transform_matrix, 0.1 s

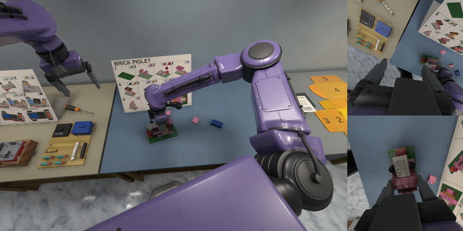R 445 -94 106, 1 0 -100, 100 -8 1, 62. L 559 145 340, 0 0 -100, 0 -100 0, 94. Base. Camera 113 -27 695, 50 -21 -84, -38 -92 0
right matrix: 0.084 0.996 0.006 0.445 0.996 -0.084 -0.001 -0.094 0.000 0.006 -1.000 0.106; gripper: 0.062
left matrix: 1.000 0.000 0.002 0.559 0.000 -1.000 0.000 0.145 0.002 0.000 -1.000 0.340; gripper: 0.094
base: 0.000 0.000 0.000

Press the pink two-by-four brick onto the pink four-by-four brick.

right matrix: 0.085 0.996 0.004 0.445 0.996 -0.085 0.000 -0.094 0.000 0.004 -1.000 0.088; gripper: 0.052
left matrix: 1.000 0.000 0.000 0.560 0.000 -1.000 0.000 0.145 0.000 0.000 -1.000 0.339
